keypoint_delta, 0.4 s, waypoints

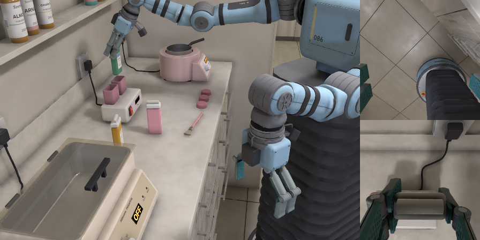R -268 432 1303, -48 87 10, 22 1 98, 49. L 153 506 563, 0 100 0, -54 0 84, 120. Camera 681, -1 50 87, 100 3 0

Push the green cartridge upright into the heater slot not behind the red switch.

R500506500502500509497500490 L501499500
